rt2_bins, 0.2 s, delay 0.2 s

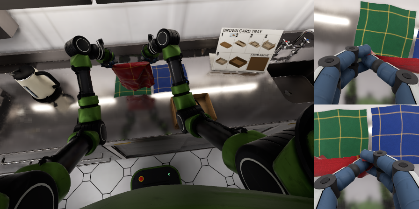R 705 -60 291, 44 0 -90, 0 -100 0, 0, tips 0 -4 145, 12 0 146, -12 4 147. L 706 161 291, 44 1 -90, 3 -100 0, 0, tips 0 1 143, 12 -2 147, -12 0 145. Base. Camera 101 -9 873, 48 -7 -88, -15 -99 0

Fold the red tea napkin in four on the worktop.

0 124 128 117 129 130 128 254 128 128 128 128 128 128 128 128 128 124 128 118 128 130 127 255 128 128 128 128 128 128 128 128 128 128 128 128
